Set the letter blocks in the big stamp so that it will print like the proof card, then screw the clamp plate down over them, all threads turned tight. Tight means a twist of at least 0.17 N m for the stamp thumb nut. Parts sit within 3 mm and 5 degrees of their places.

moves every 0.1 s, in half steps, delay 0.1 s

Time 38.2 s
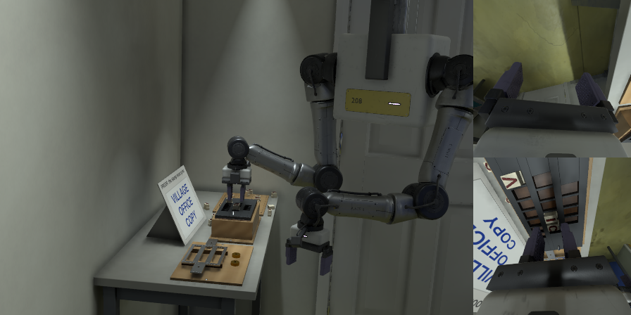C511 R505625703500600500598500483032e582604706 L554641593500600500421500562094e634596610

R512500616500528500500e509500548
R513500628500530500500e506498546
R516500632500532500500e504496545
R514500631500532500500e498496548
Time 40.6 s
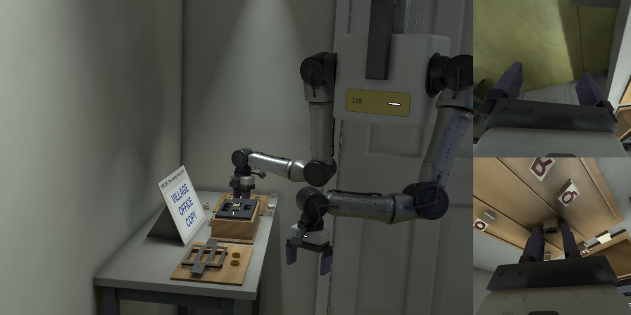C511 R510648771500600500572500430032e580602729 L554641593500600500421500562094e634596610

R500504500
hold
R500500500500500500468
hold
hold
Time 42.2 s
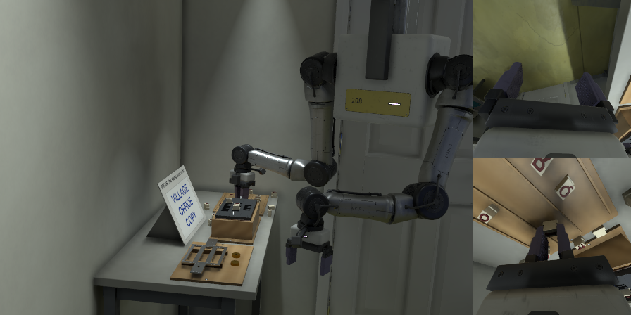C511 R510642770500600500573500431019e581602729 L554641593500600500421500562094e634596610

R479422417501474494500
R475432400501468494500e488502496
R471448391504466493500e500490547
R471464391504464493500e499472607
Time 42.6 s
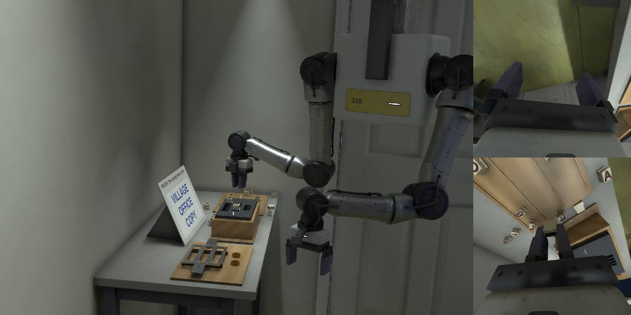C511 R507626754503600502583499444019e579603727 L554641593500600500421500562094e634596610

R473480391502462492500e478464617
R474492385502462492500e452468590
R474500388501466494500e437478557
R479506401503470495500e431484539
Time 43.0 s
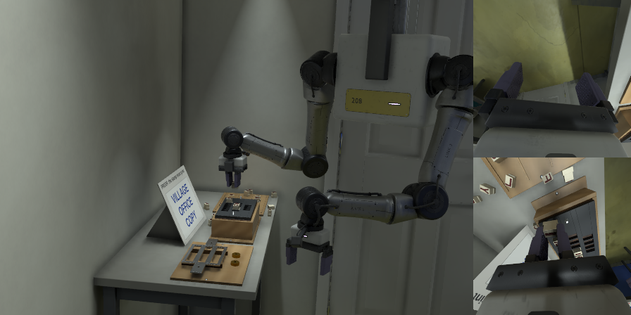C511 R501621732507599508595496468019e574597747 L554641593500600500421500562094e634596610

R485514429502476496500e441486528
R486524452501484498500e455484522
R493528474499492497500e475486519
R498526490e486488518
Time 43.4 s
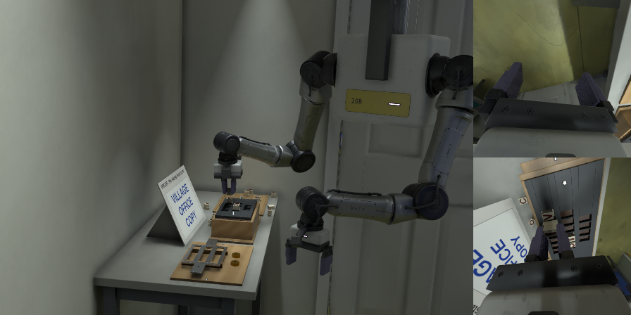C511 R498624716508599511599494484019e562594753 L554641593500600500421500562094e634596609

R500518500e494490517
R500510500e494490517
R498504499
hold
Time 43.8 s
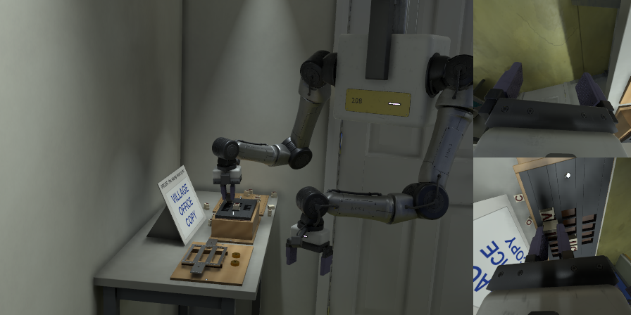C511 R498628715509599511599493485019e560591756 L554641593500600500421500562094e634596610

hold
hold
R500504500
R500508500
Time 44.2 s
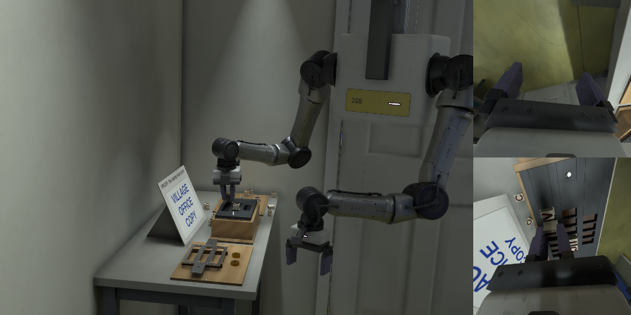C511 R498628714509599511599493485019e560591757 L554641593500600500421500562094e634596610

R501510498
R501510498
R500508500
R499506502
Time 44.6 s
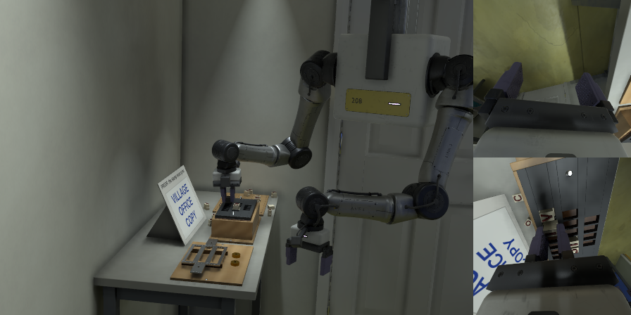C511 R498630714509599511599493485019e560591756 L554641593500600500421500562094e634596610

R498504499
R496502495
R496502495499498502500
R498502499495498504500
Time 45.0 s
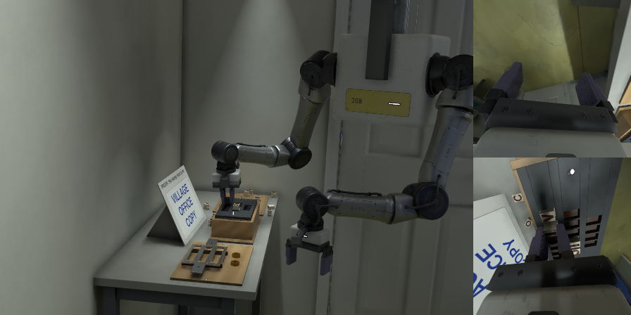C511 R497631714509599511599493485019e560592756 L554641593500600500421500562094e634596610

R500504500489500508500
R500506500488500510500
R500506500488500510500
R502506501488500510500
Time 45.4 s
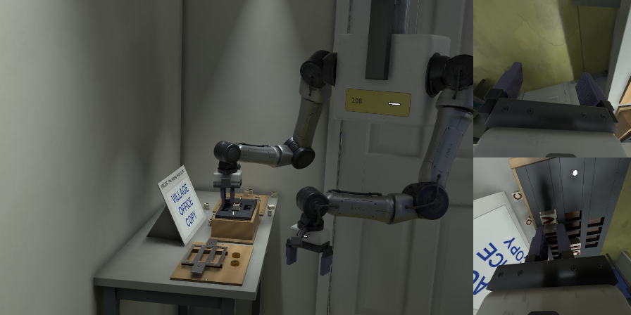C511 R497632714504600505599497486019e563592757 L554641593500600500421500562094e634596610

R500506500492500507500
R500504500496500503510
R500502500500500500507
R500502500
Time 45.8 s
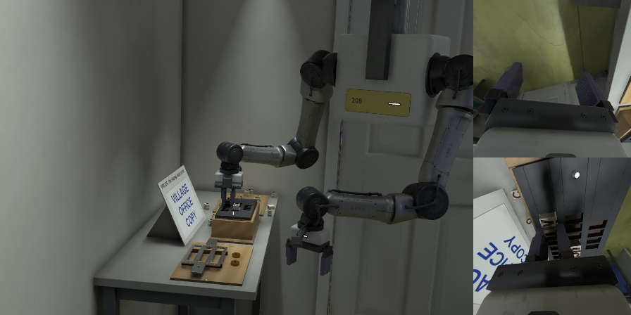C511 R497633714500600500599500486019e567591757 L554641593500600500421500562094e634596610

hold
hold
hold
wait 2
R500492500
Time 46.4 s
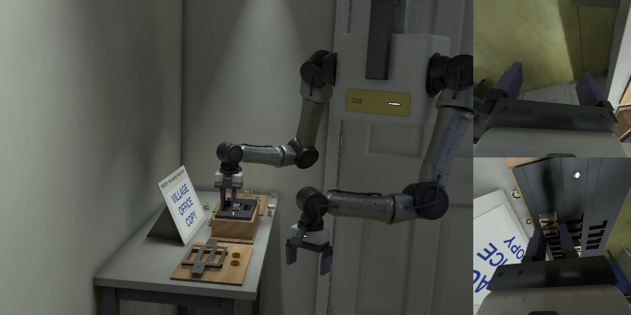C511 R497633714500600500599500486026e567591757 L554641593500600500421500562094e634596610

R500482500
R500470500
R499464502500498500506e491492513
R499470511496494500500
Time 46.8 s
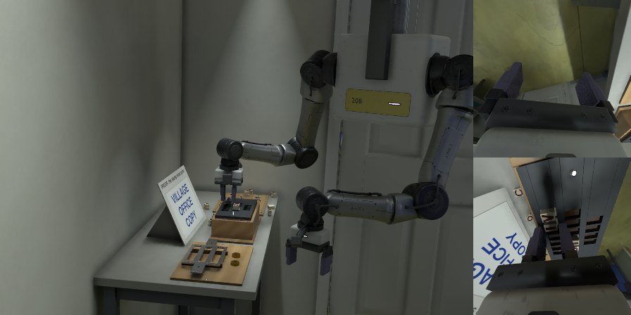C511 R497628714500600500599500486026e566591758 L554641593500600500421500562094e634596610

R495482522488490501500
R495494545477480502500
R492498563468470501500
R491500588458460499500
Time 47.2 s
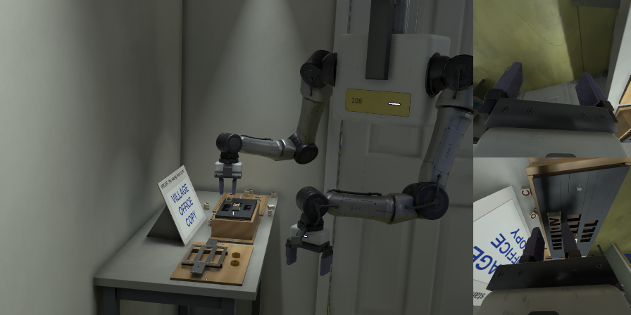C511 R496625721500599488600500498032e567588763 L554641593500600500421500562094e634596610

R489498600449454494500
R489498609446450490500
R490500607446450488500
R493514597451454486500
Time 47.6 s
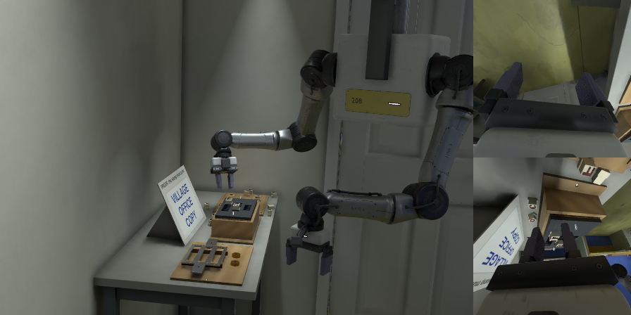C511 R494625742515589457595499531032e568578774 L554641593500600500421500562094e634596609

R493530584459460483500
R496544561472470485500e427478507
R498550539482480491500e438484502
R502544521494490495500e462494494
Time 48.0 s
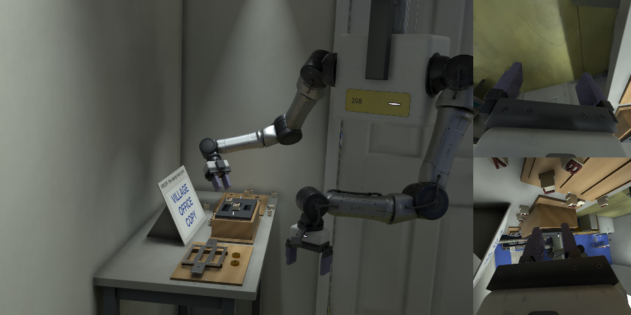C511 R492631757537572441584501554032e554573778 L554641593500600500421500562094e634596609

R504530506e484502492
R501514498
hold
hold
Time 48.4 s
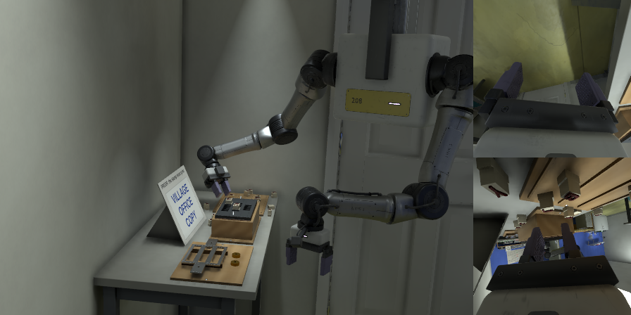C511 R493637759540571441583500556032e549572777 L554641593500600500421500562094e634596610

hold
R501510498
R501518498500498500500
R501526498
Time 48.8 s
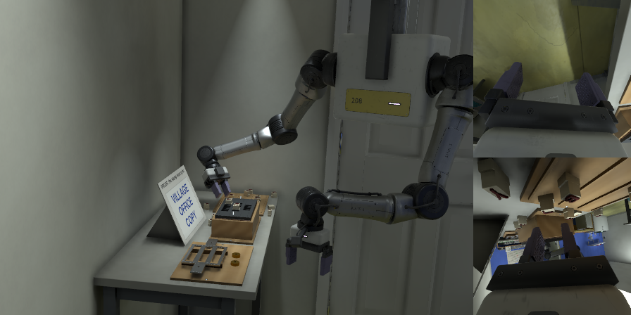C511 R493638759540571442583500556032e549572777 L554641593500600500421500562094e634596610

R499528497
R501528498
R501524498
R501518498
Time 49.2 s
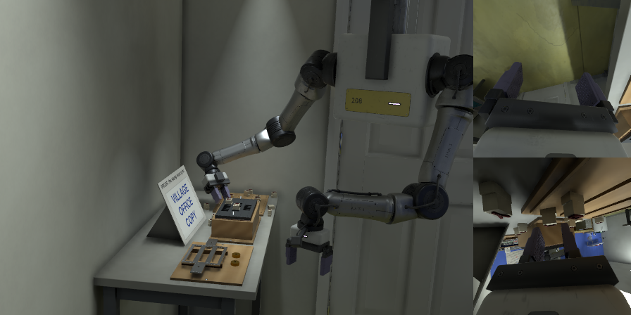C511 R493643758540571442582500557032e547574774 L554641593500600500421500562094e634596610

R501510498
R500504500
hold
R500500500
R500500500500500500468
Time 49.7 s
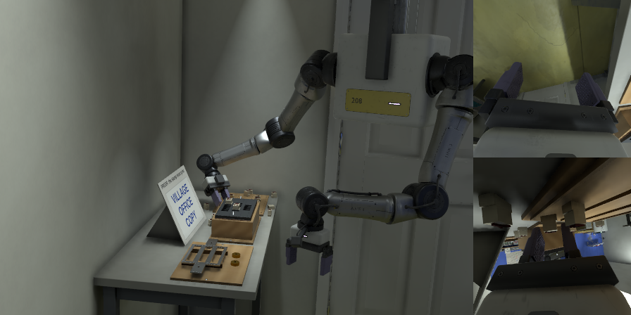C511 R493645758540571442582500557032e546575773 L554641593500600500421500562094e634596610

hold
hold
hold
hold
hold
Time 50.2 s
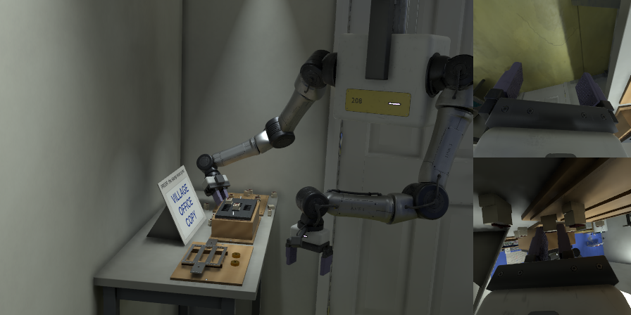C511 R493645758540571442582500557019e546575773 L554641593500600500421500562094e634596610

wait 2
R500490500
R501478498
R502456496500494500500
R504436493498486499500
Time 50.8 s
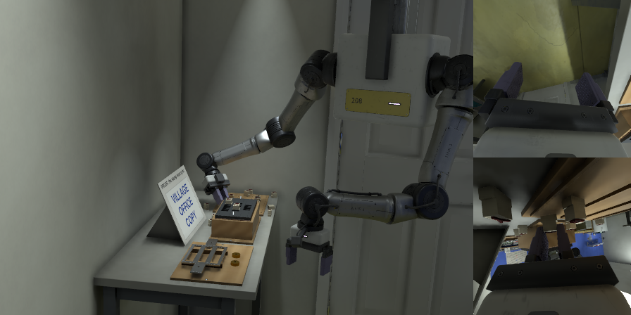C511 R493643758540571442582500557019e547574774 L554641593500600500421500562094e634596610

R503418481497470501500e497452541
R507408470496454500500e474428550
R510408458496436498500e453422543
R511414452496424495500e434420529
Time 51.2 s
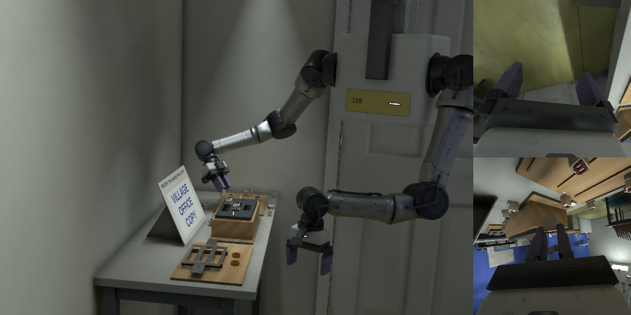C511 R494628755550571450570501572019e547565782 L554641593500600500421500562094e634596610

R511436447496418495500e418428512
R510454449496416495500e407430497
R510476449496416494500e400438480
R508488450496416494500e392438465
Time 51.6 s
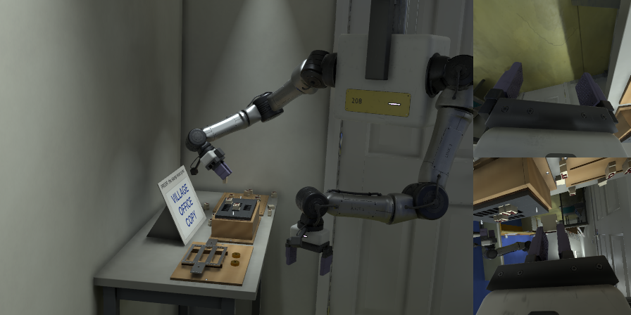C511 R497614744571569484521502598019e531550785 L554641593500600500421500562094e634596610

R504496448496416494500e385436448
R503498450498418495500e397450438
R500498455499424497500e421476439
R499500459499430497500
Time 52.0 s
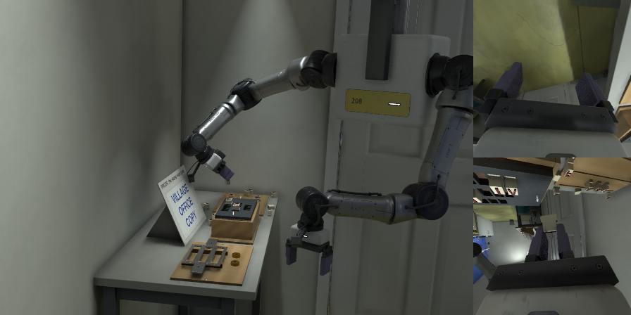C511 R498612734571565527461504592019e509538775 L554641593500600500421500562094e634596610

R499500459500430496500
R500500453500426496500e484556452
R497504449502424496500e476542445
R496510451502428496500e464520439
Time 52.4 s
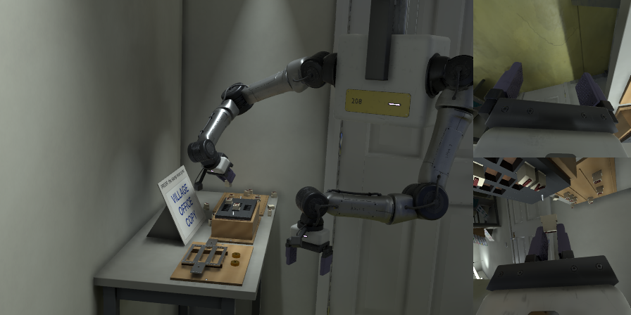C511 R498612725550564559421506561019e503545765 L554641593500600500421500562094e634596609

R494522459502440496500e466514440
R497538471501454498500e482524452
R499548479501470498500e494532463
R503542490500486500500e498524477
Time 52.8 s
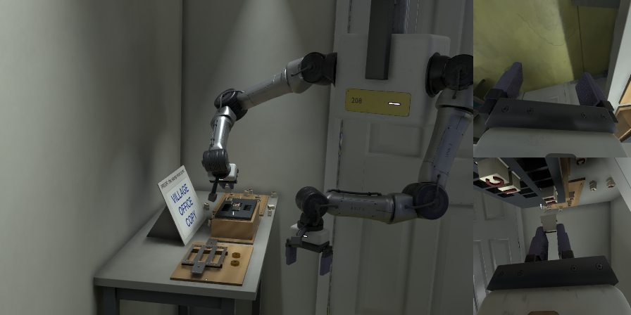C511 R497617716521562576402507521019e497549753 L554641593500600500421500562094e634596610

R499528497e498512486
R499516502e497502492
R500508500500500500500e496500494
hold
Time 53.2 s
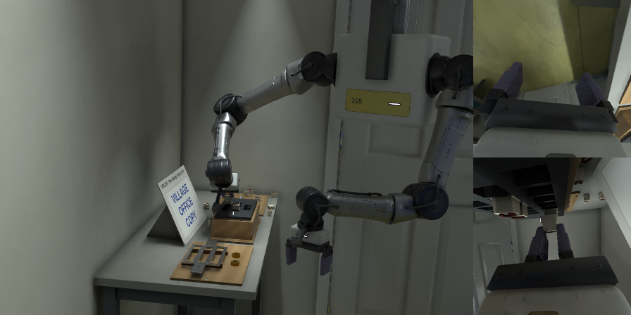C511 R497623715516562577401507515019e497553749 L554641593500600500421500562094e634596610

hold
hold
hold
R500502500
R500506500
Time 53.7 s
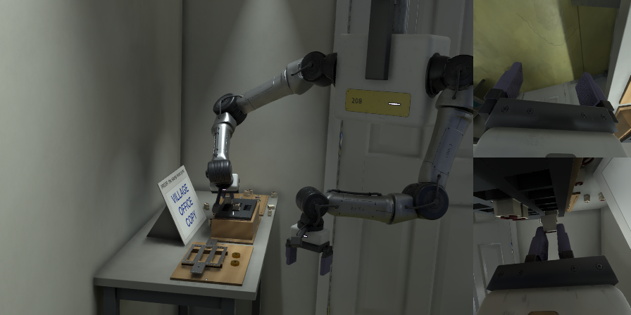C511 R498624715516562577401507515019e496553749 L554641593500600500421500562094e634596610

R499508502500498500500e495498493
R499510502e493494492
R498508499e493496492
R499506497
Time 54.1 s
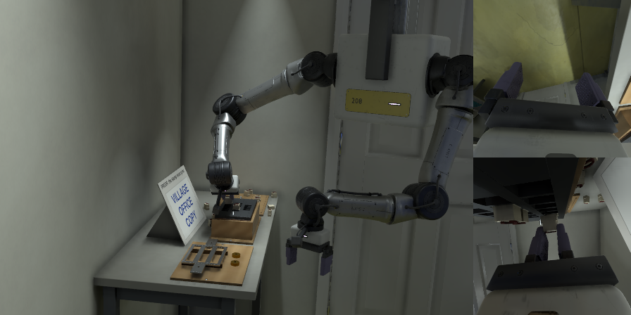C511 R497625715515561577401507514019e496552748 L554641593500600500421500562094e634596610

R499504497
R496502498
R495502497499500502500
R496504498496500503500
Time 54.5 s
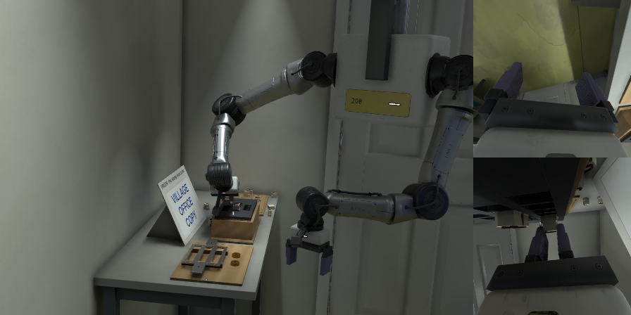C511 R497626715515562577401507514019e495553747 L554641593500600500421500562094e634596609

R500506500493500505500
R501508503489500508500
R501508503487500511500
R501508503488500510500
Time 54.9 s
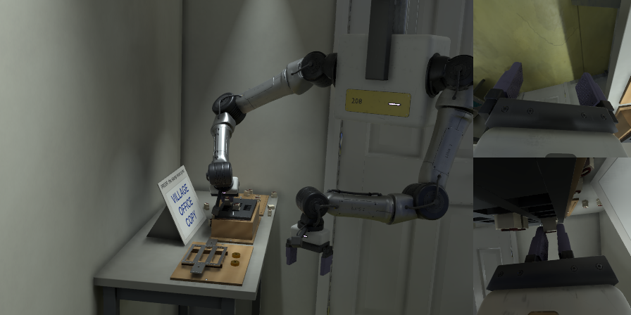C511 R497627715513565575401505514019e496552748 L554641593500600500421500562094e634596609

R501506503489500508500
R499506502
R499504502499500502510
R500502500500500500507
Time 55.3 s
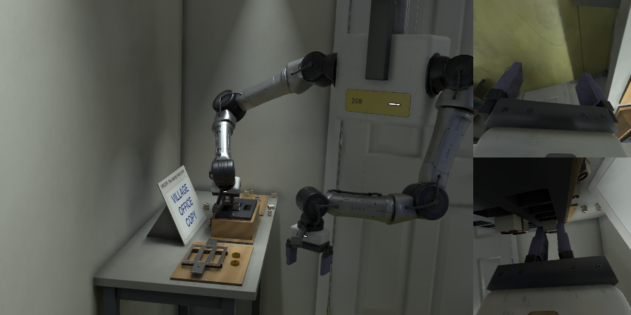C511 R498629716510571570401500513019e496549750 L554641593500600500421500562094e634596609

hold
hold
hold
hold
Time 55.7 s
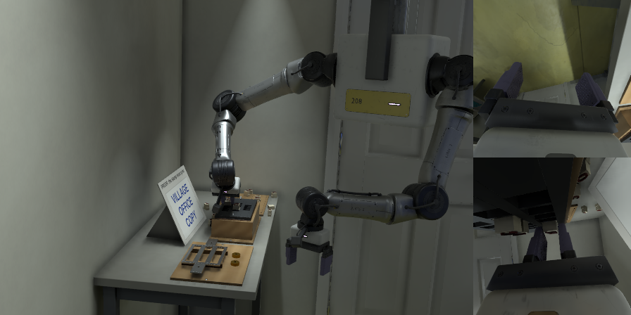C511 R497629716510571570401500513026e496550750 L554641593500600500421500562094e634596609

hold
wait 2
Re511514505
Re521524511
R502502501e525528513
